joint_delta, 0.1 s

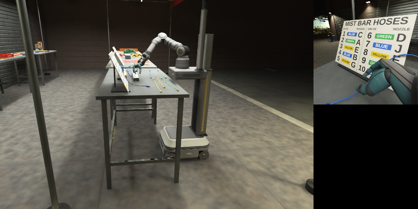R joints 47 60 62 113 -112 -1 100, 509 195 927, -11 69 -72, 98 18 2, 14, tips 13 21 105, 13 58 105, 5 36 63. Torso joints 577. Base. Camera 621 1943 1203, -15 -94 -31, -99 15 2

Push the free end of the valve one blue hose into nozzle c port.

R306403270386406214632501t500499500i500499500m500500500 B500500500
